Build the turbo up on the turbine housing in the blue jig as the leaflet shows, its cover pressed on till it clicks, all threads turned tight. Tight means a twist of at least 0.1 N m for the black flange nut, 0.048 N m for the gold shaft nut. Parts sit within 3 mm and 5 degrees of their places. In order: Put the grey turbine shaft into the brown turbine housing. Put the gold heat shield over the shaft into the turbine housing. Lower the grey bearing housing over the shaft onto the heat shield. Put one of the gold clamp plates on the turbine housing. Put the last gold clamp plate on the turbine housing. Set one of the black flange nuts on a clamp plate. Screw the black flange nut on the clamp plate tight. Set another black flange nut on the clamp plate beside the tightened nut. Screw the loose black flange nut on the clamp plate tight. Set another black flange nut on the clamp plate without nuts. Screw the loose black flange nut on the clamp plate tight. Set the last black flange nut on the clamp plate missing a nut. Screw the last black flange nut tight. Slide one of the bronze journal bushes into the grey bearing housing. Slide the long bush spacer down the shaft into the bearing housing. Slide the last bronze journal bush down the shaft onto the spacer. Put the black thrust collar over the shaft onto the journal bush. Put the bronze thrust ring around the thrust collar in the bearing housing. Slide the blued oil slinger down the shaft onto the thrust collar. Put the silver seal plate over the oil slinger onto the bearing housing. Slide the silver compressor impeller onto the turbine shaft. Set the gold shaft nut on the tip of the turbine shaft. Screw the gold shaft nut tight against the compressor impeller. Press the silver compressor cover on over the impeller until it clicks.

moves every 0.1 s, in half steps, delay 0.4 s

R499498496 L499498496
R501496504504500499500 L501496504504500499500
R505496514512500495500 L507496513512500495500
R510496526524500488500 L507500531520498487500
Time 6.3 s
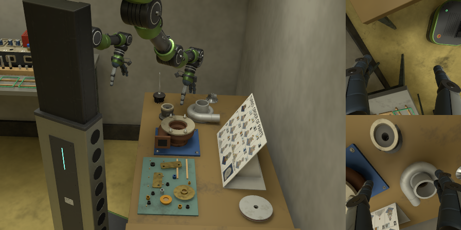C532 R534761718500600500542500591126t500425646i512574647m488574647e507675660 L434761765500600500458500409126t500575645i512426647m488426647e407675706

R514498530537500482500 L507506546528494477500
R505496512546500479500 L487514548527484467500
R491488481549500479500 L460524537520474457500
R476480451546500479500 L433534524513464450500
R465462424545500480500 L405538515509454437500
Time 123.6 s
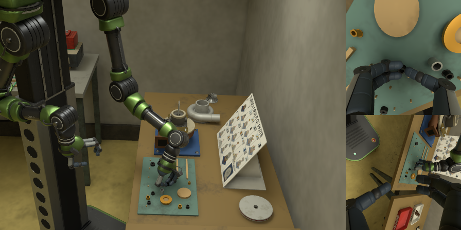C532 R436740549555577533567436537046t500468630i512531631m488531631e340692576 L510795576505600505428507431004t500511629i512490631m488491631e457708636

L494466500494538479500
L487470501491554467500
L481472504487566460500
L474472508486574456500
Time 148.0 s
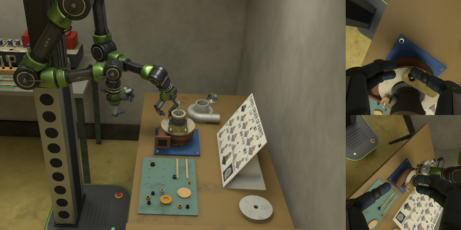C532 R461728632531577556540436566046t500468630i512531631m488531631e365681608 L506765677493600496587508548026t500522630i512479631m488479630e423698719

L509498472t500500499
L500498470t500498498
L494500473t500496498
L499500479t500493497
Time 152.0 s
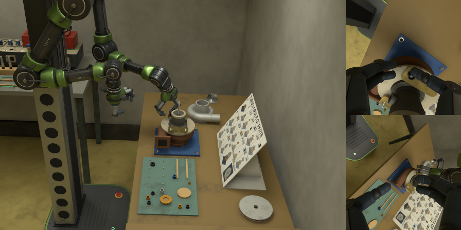C532 R461728632531577556540436566046t500468630i512531631m488531631e365680608 L507765677492600496587508548026t500522629i512479631m488479630e424698718

L499500479t500493498
L509500486
L519498518t500493498
L517498547
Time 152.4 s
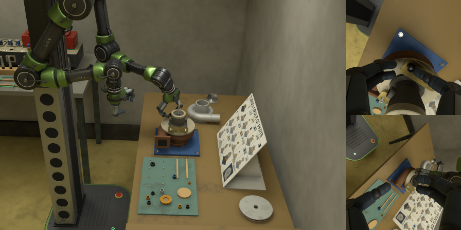C532 R461728632531577556540436566046t500468630i512531631m488531631e365680608 L510765673493600496587508548031t500527631i512479631m488479630e427697716

L489500556t500501500
L458500540
L454500510t500503501
L471500486
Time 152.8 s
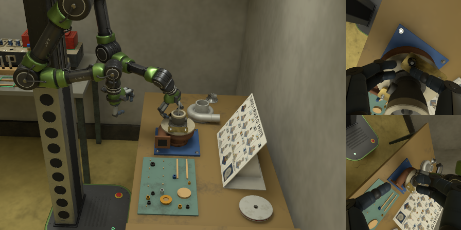C532 R461728632531577556540436566046t500468630i512531631m488531631e364680608 L511765672493600496587508548024t500520629i512479631m488479630e429697714

L496498481
L510500488
L517500492
L520498487
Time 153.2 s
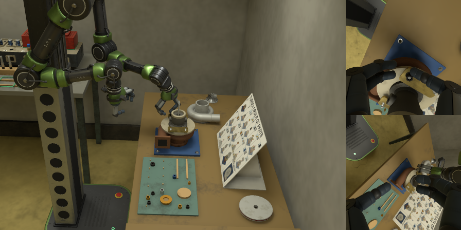C532 R461728632531577556540436566046t500468630i512531631m488531631e365681608 L506765678493600496587509548025t500521629i512479631m488479630e423698719

L518498478
L514498471
L504500469
L495500472
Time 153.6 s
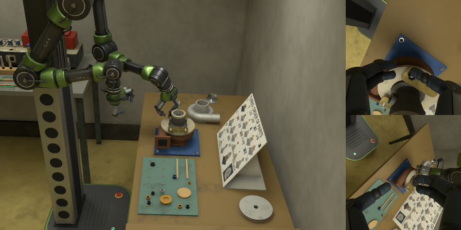C532 R460728632531577556540436566046t500468630i512531631m488531631e365680608 L507765677492600496587509548025t500521629i512479631m488479630e424698718

L498500477t500494498
L509500486t500493498
L519500518t500494497
L520498547t500496498
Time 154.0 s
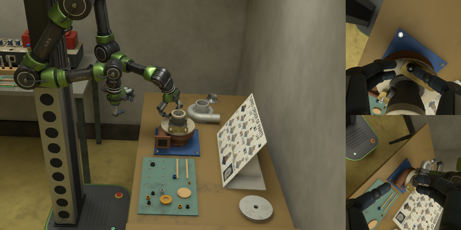C532 R461728632531577556540436566046t500468630i512531631m488531631e365680608 L510765673493600496587508548031t500527631i512479631m488479630e427697716

L488500555t500501500
L456500541t500502501
L452500510
L469498488
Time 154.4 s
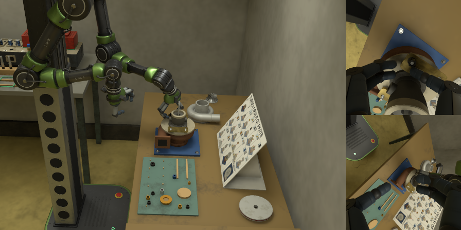C532 R461728632531577556540436566046t500468630i512531631m488531631e364680608 L512765672493600496587508548024t500520629i512479631m488479630e429697714

L496498481
L510498488
L519500491
L520498487
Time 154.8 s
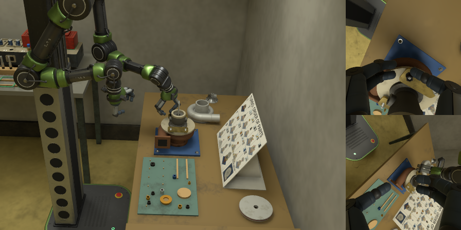C532 R461728632531577556540436566046t500468630i512531631m488531631e365681608 L506765678493600496587509548025t500522629i512479631m488479630e423698719

L518498478t500501501
L514498471
L504500469
L495502472
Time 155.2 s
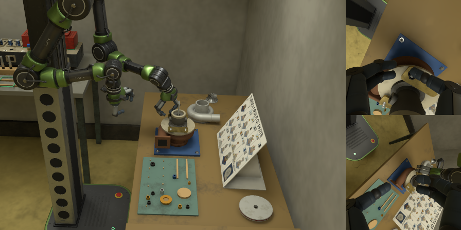C532 R461728632531577556540436566046t500468630i512531631m488531631e365680608 L507765677492600496587508548025t500521629i512479631m488479630e424698718

L499502476t500494498
L509500486
L519500518t500494498
L518498549t500497499
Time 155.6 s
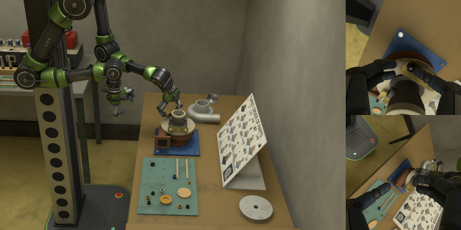C532 R461728632531577556540436566046t500468630i512531631m488531631e365680608 L510765673493600496587508548031t500527631i512479631m488479630e427697716

L488500558t500501500
L456500541
L453500508
L471498486
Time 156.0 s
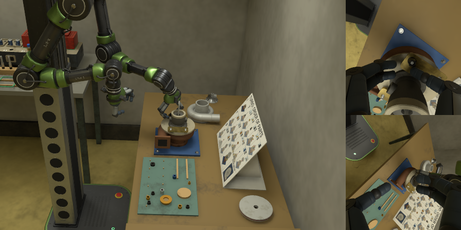C532 R461728632531577556540436566046t500468630i512531631m488531631e364680608 L512765672493600496587508548025t500521629i512479631m488479630e429697714

L496498481
L510500488
L519500491
L520498487
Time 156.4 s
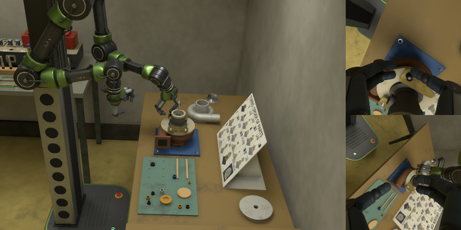C532 R461728632531577556540436566046t500468630i512531631m488531631e365681608 L506765678493600496587509548026t500522629i512479631m488479630e423698719

L516498479
L511500474
L502502470t500499501
L495504472
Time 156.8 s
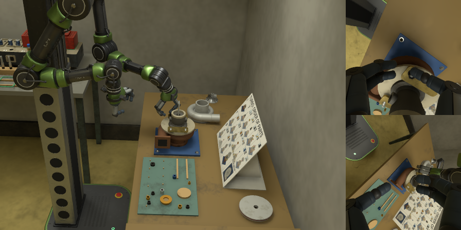C532 R461728632531577556540436566046t500468630i512531631m488531631e365680608 L507765677493600496587508548026t500522629i512479631m488479630e424698718

L498504477t500496500
L509504486t500494499
L514502512
L516498537t500498499
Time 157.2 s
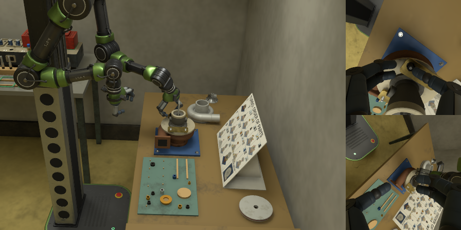C532 R461728632531577556540436566046t500468630i512531631m488531631e365680608 L510764673493600495587508548030t500526630i512479631m488479630e427697716

L510498540t500501500
hold
L501500507
hold
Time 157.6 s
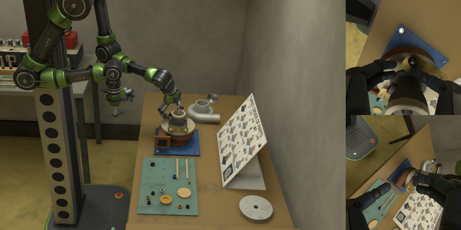C532 R461728632531577556540436566046t500468630i512531631m488531631e365681608 L511765672493600496587508548025t500521630i512479631m488479630e429697714

hold
hold
L499498501500494500500t500496500i500504500m500504500
L500498503500486500500t500498499i500501500m500501500
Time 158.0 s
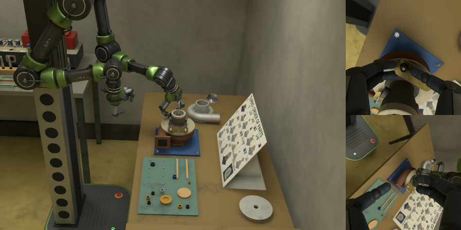C532 R461728632531577556540436566046t500468630i512531631m488531631e364680608 L512765676493600496587509548026t500522630i512479631m488479630e428697716

L500500503500472500500t500497500i500503500m500503500
L498500504500462500500t500498499m500501500
L498500504500452500500
L498500504500448500500
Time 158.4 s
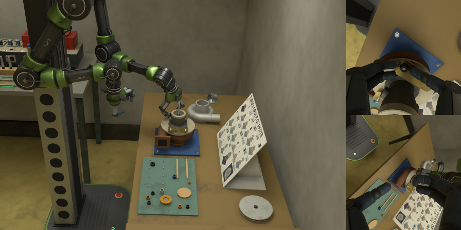C532 R461728632531577556540436566046t500468630i512531631m488531631e365680608 L512765676493600496587509549023t500520630i512481631m488480630e428697716

L498500504500448500500t500500501m500501500
L498502504500452500500t500500501
L498502504500464500500
L498502504500476500500
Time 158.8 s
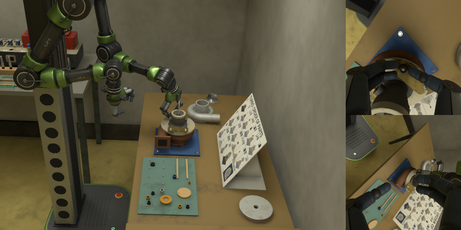C532 R461728632531577556540436566046t500468630i512531631m488531631e365680608 L512765677494600494573509568019t500518629i512483631m488482630e430697714

L499500501500488500500
hold
hold
hold
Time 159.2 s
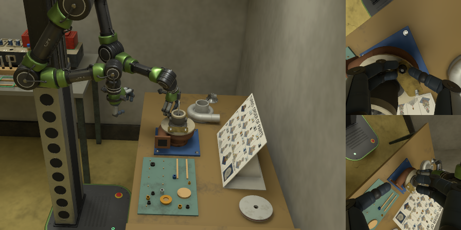C532 R461728632531577556540436566046t500468630i512531631m488531631e365680608 L512766677496600492553509585018t500518630i512483631m488483630e433697712

Lt500495500i500505500m500505500
hold
Lt500495500i500505500
Lt500495500i500505500m500505500
Lt500495500i500505500m500505500
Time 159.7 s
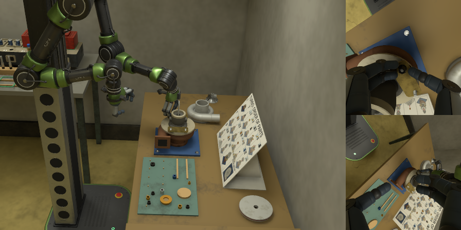C532 R461728632531577556540436566046t500468630i512531631m488531631e365680608 L512766677496600492549509587018t500518630i512483631m488483630e434696712

Lt500500499i500505500m500505500
Lt500501499i500505500m500499500
Lt500498499i500500499m500501500
Lt500495498i500500499m500502499
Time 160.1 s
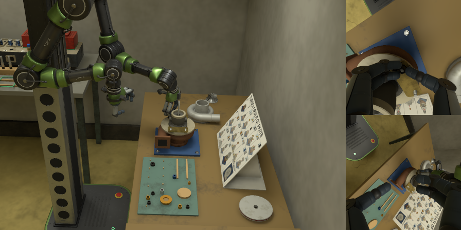C532 R461728632531577556540436566046t500468630i512531631m488531631e365680608 L512766677496600492550509586006t500512630i512489631m488488631e434696712

Lt500494497i500501498m500504498
hold
Lt500496498i500502499
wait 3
L497500500t500495498i500503499m500504498
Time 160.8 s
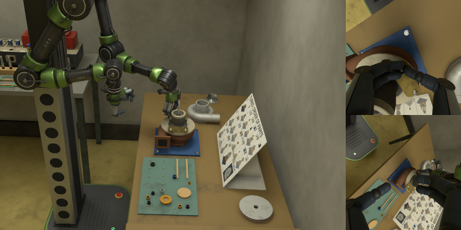C532 R461728632531577556540436566046t500468630i512531631m488531631e365680608 L512766677496600492549509586003t500510629i512492630m488490631e434696712

L497502500500502500500t500492496i500505498m500506497
L497502500500512500500t500490494i500506497m500507496
L497502500500524500500t500489493i500506496m500508495
L497500500500532500500t500489493i500507496m500509495
L497500500500536500500t500488492i500508495m500510494
L497500500500536500500i500508496
L497500500501538499500m500510495
L497500500501538499500t500488492
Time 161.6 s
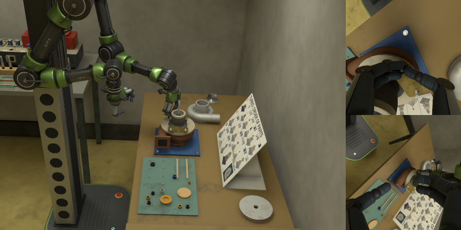C532 R461728632531577556540436566046t500468630i512531631m488531631e365680608 L513766677495600492556509582001t500509629i512493629m488490630e433696712

L497500500501538499500
L497500500500538500500
L497500500500538500500
L497500500500538500500
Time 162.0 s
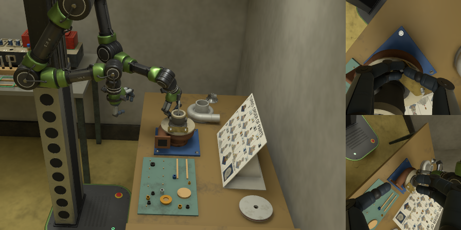C532 R461728632531577556540436566046t500468630i512531631m488531631e365680608 L513766677494600494573509568000t500509629i512493629m488491630e431697714

L494502500501534501500
L492506500501524501500t500493497i500502500m500502499
Lt500496499i500500501m500499501
Lt500499501i500498502m500497502
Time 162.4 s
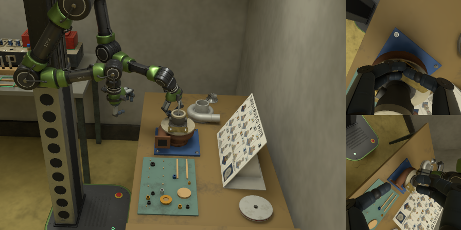C532 R461728632531577556540436566046t500468630i512531631m488531631e365680608 L513765677493600495586508551000t500506626i512498627m488495629e429697715

Lt500500502i500497503m500496503
hold
L492506500500500500500t500500501
L492500500t500503501i500495502m500494502
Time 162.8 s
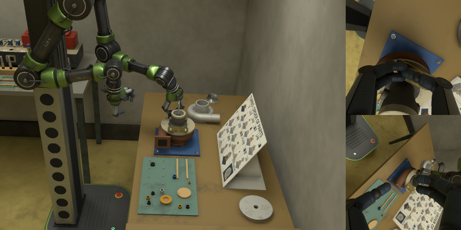C532 R461728632531577556540436566046t500468630i512531631m488531631e365680608 L514765677492600496592509539000t500505626i512498627m488498627e428697716

L492494500t500509502i500490503m500489503
L492488500t500512502i500486502m500487502
L496484501t500511502m500489502
Lm500492501
